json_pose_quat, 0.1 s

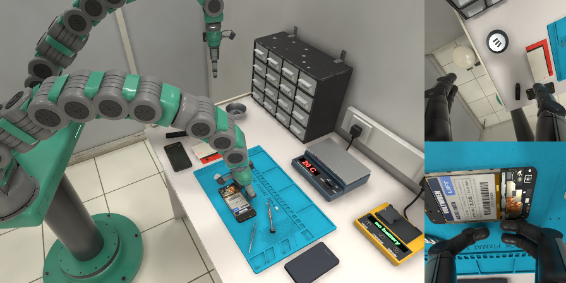R 807 -173 10, 19 8 -98, -39 92 0, 16, tips 0 -17 130, 12 15 129, -12 16 130. L 735 284 257, 0 0 -100, -5 -100 0, 126, tips 0 75 145, 12 -74 147, -12 -74 147. Camera 694 -786 819, 1 73 -68, 100 -5 -4
{"right": {"position": [0.807, -0.173, 0.010], "rotation": [0.100, -0.200, 0.975, 0.020], "gripper": 0.016, "thumb": [0.000, -0.017, 0.130], "index": [0.012, 0.015, 0.129], "middle": [-0.012, 0.016, 0.130]}, "left": {"position": [0.735, 0.284, 0.257], "rotation": [0.000, -1.000, 0.026, 0.000], "gripper": 0.126, "thumb": [0.000, 0.075, 0.145], "index": [0.012, -0.074, 0.147], "middle": [-0.012, -0.074, 0.147]}}

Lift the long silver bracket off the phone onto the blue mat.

{"right": {"position": [0.802, -0.175, 0.008], "rotation": [0.100, -0.200, 0.974, 0.019], "thumb": [0.000, -0.018, 0.129], "index": [0.012, 0.016, 0.131]}}
